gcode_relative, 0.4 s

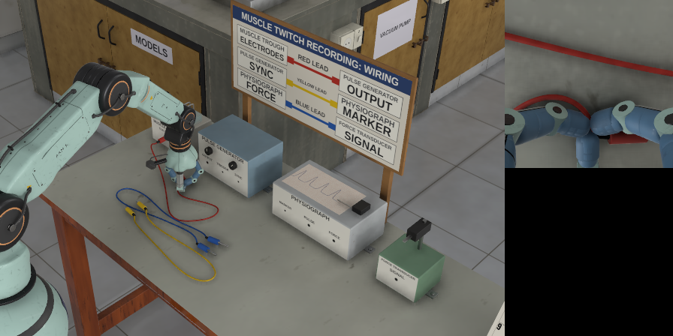R 608 163 2, 7 6 -100, 75 65 9, 2, tips 0 -8 133, 8 5 134, -9 4 131. Base. Camera -457 -1175 1308, 57 57 -59, 71 -71 1

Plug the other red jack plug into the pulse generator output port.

G91 G1 X0.0 Y0.0 Z0.0 A0.0 B0.0 C0.0 S16.4
M100 (thumb) 0.0 -13.8 1.9
M100 (index) 13.3 7.1 2.6
M100 (middle) -10.3 6.2 3.2
